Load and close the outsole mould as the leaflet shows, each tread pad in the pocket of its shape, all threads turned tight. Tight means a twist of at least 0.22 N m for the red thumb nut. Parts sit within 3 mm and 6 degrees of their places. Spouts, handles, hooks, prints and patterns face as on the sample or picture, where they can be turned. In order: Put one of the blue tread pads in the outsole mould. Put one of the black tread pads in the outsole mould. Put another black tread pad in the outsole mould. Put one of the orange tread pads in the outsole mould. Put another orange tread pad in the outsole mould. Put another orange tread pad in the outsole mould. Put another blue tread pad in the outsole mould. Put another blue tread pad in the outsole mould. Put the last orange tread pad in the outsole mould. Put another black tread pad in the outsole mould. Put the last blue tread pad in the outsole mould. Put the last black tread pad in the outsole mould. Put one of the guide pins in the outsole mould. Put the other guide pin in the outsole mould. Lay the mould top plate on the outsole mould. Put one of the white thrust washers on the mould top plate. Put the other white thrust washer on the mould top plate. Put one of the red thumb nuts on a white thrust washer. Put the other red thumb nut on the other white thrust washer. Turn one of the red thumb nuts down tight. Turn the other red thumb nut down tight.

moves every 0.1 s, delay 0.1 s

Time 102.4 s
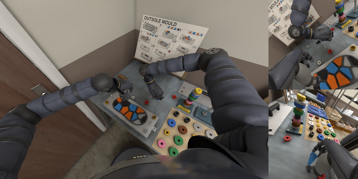C552 R542640343519598510549499413031t515514624i515576625m506544567r490540559l479540554e578556329 L490615328500600500438500421033t514487624i515420626m506457574r490460566l479461559e400584284 E486552

R481499478499531500500
R481500478500531501500r500501499l500501499
R481501478500531501500
R481500478500531500500
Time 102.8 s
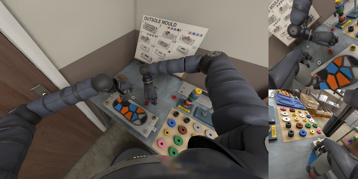C552 R534640333521598500505499400031t515514624i515576625m506544565r490541558l478541552e580559328 L490616328500600500438500421033t514487624i515420626m506457574r490460566l479461559e400585284 E486552

R481500478500531500500e516501494
R481500478500531501500
R481500478500531501500
R482500478500531501500
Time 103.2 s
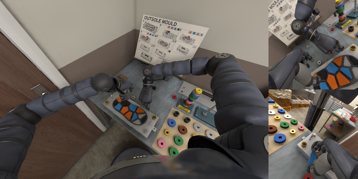C552 R525639323519598491460499408031t515514624i515576625m506544565r490541558l478541552e586560325 L490615328500600500438500421033t514487624i515420626m506457574r490460566l479461559e400584284 E486552

R482500478500530501500e520499490
R482501479500529501500e517498491
R484503481500527500500
R488506486500520500500
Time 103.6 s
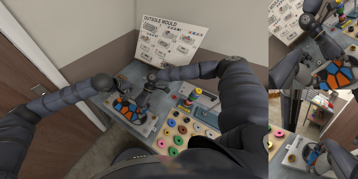C552 R517640314513598484424499435031t515514624i515576625m506544565r490541558l478541552e594560321 L490615328500600500438500421033t514487624i515420626m506457574r490460566l479461559e400584284 E486552

R493508491500513501500
R497506495
R499503498500502500500
hold
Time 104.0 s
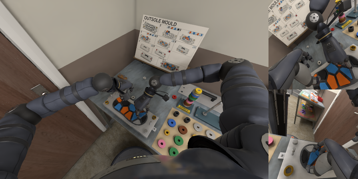C552 R514642310509598482415498448031t515514624i515576625m506544565r490541558l478541552e597562319 L490615328500600500438500421033t514487624i515420626m506457574r490460566l479461559e400584284 E486552

hold
R500504500500498500500
R499509500499497500500
R499510500
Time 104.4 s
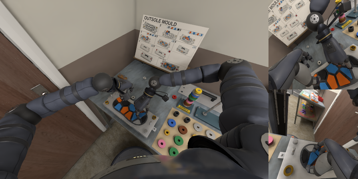C552 R514644310510598482415499447031t515514624i515576625m506544565r490541558l478541552e597562319 L490615328500600501438500421033t514487624i515420626m506457574r490460566l479461559e400584284 E486552

R500507500500499500500
R500503500
R500501500
hold
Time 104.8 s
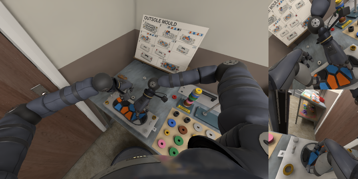C552 R514646310510598481416498446031t515514624i515576625m506544565r490541558l478541552e595564320 L490615328500600500438500421033t514487624i515420626m506457574r490460566l479461559e400584284 E486552

hold
Rt500504500i500496500
R500499500t499500500i500500501
R500499500500499500500t500498500i500502500
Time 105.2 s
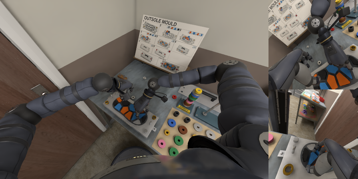C552 R514646310510598481416498446031t515514624i515577626m506544565r490541558l478541552e595564320 L490615328500600500438500421033t514487624i515420626m506457574r490460566l479461559e400584284 E486552

R500498500t500497500i500503500
R500493500500500500500t500496500i500503499
R501488502500502500500t500495500i500506500m500500502r500500502l500500502
R505487511500508500500t500497500m500499506e511489495
